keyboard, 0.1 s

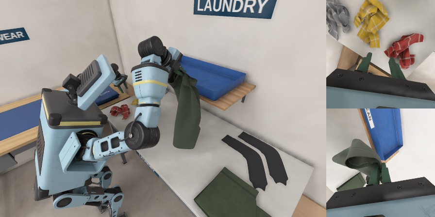R 70 302 679, 59 67 45, 54 -74 39, 7. L -374 667 1210, 20 97 14, -53 23 -82, 49. Base. Camera 860, -3 59 80, 100 6 0

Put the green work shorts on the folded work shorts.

R> x2
